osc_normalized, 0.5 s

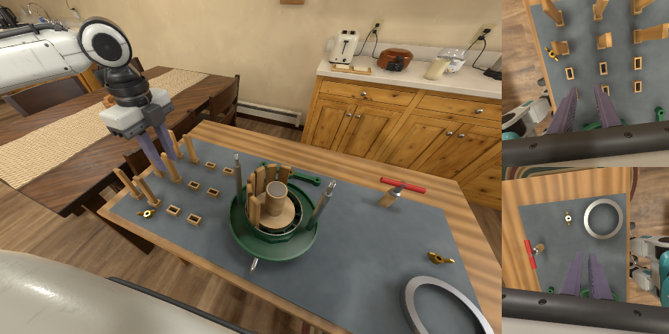R 380 -330 313, 0 0 -100, -93 36 0, 12. L 399 337 201, 0 -1 -100, 99 -11 1, 32. Base. Head 17 46. Camera 147 24 520, 67 21 -72, 29 -96 0

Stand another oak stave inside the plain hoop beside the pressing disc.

[0.000, 0.000, 0.000, 0.000, 0.000, 0.000, 0.82, -0.225, 0.486, -0.083, 0.000, 0.000, 0.000, 0.50, 0.000, 0.000, 0.000, 0.000, 0.000]
